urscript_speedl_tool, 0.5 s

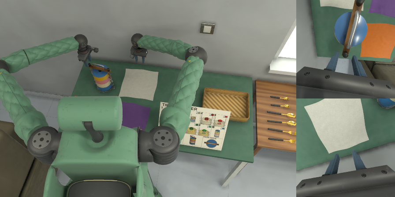R -127 1504 1218, 0 100 0, -96 0 28, 40. L -474 1417 1140, 0 100 0, -31 0 -95, 40. Base. Camera 1672, -4 86 51, 100 5 0

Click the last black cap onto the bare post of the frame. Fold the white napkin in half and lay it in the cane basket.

speedl(in_tool([0.001, -0.001, -0.001, 0.00, 0.00, 0.00]), a=5) # right
rq_move(163) # right
speedl(in_tool([0.099, 0.038, -0.090, 0.01, 0.00, -0.44]), a=5) # left
rq_move(162) # left
set_base([0.000, 0.000, 0.000])
